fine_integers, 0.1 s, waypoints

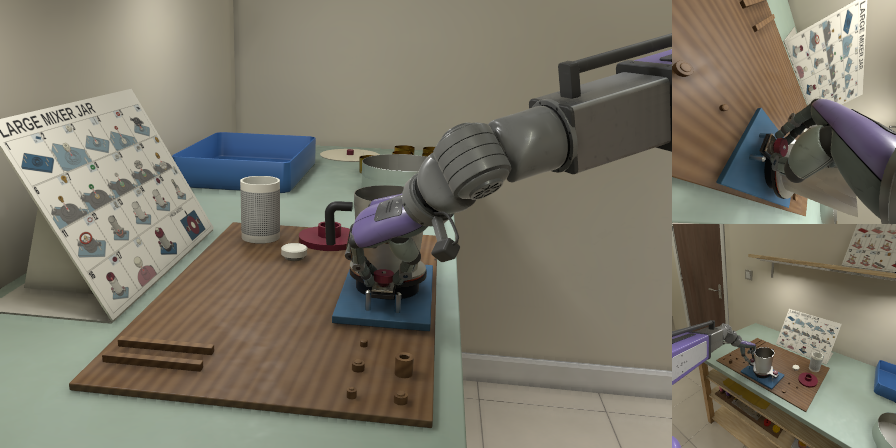R 669 94 76, -14 -49 -86, 97 -26 0, 22, tips 15 30 121, 24 66 122, 6 67 123, -8 29 64, -17 31 56. Base. Camera 707 933 406, 3 -95 -30, -100 -4 2
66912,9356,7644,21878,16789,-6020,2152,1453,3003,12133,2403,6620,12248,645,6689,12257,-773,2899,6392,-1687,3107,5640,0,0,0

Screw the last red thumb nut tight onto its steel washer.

66962,9297,7674,23125,15281,-6450,696,1456,3193,12082,2302,6615,12246,645,6634,12259,-822,2898,6444,-1665,3105,5767,3,3,6
